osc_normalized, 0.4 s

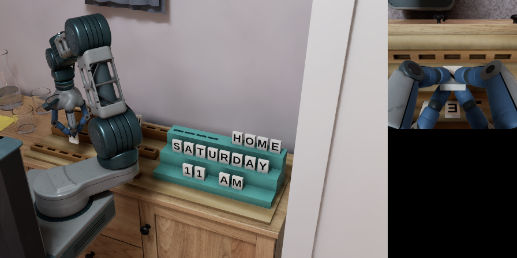R 372 210 138, 0 0 -100, 70 71 0, 15, tips 0 -17 157, 17 0 156, 0 17 157, -17 0 157. Base. Camera -654 -722 917, 78 36 -51, 42 -91 -1

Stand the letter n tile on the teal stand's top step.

[0.050, -0.140, 0.027, 0.000, 0.000, 0.000, 0.99, 0.000, 0.000, 0.000, 0.000, 0.000, 0.000, 0.000, 0.000, 0.000, 0.000, 0.000, 0.000, 0.000, 0.000, 0.000]
